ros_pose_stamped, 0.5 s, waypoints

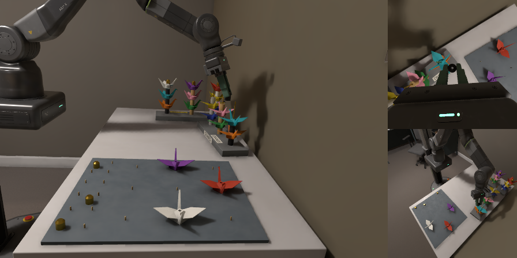R 789 -124 223, 38 -18 -91, -42 -91 1, 20. Base. Camera 598 -1026 381, 9 95 -31, 99 -7 7
pose: {position: {x: 0.7887, y: -0.1238, z: 0.2233}, orientation: {x: 0.953, y: -0.209, z: 0.212, w: 0.049}}
gripper: {position: 0.0195}
base: {forward: 0.0000, left: 0.0000, turn_left: 0.000}

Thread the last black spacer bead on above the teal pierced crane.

pose: {position: {x: 0.8257, y: -0.0897, z: 0.2274}, orientation: {x: 0.959, y: -0.178, z: 0.215, w: 0.039}}
gripper: {position: 0.0000}
base: {forward: -0.0004, left: -0.0004, turn_left: 0.000}
